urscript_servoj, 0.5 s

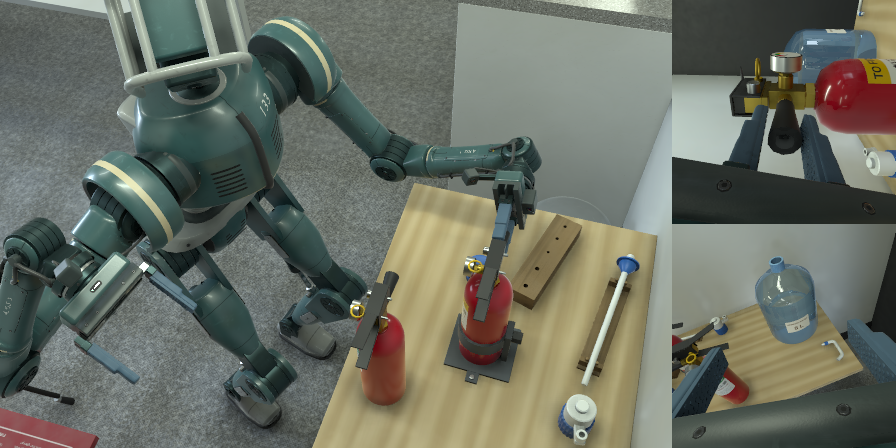R joints 0 72 66 136 90 -93 -152, 335 -380 487, 89 10 -44, 10 -99 -2, 110. L joints 31 12 8 85 -87 82 -164, 562 153 279, 33 -94 1, 20 6 -98, 30. Torso joints 348. Base. Camera 859 -542 1321, -43 43 -80, 78 62 -9
servoj([-0.0074, 1.2513, 1.1549, 2.3709, 1.5764, -1.6309, -2.6563]) # right
rq_move(0) # right
servoj([0.5449, 0.2111, 0.1472, 1.4871, -1.5205, 1.4280, -2.8635]) # left
rq_move(185) # left
set_torso([0.348])
set_base([0.000, 0.000, 0.0000])

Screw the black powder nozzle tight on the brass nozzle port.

servoj([0.5443, 0.2245, 0.1324, 1.4902, -1.5147, 1.4168, -2.5606]) # left
rq_move(173) # left
set_base([0.000, 0.000, -0.0004])
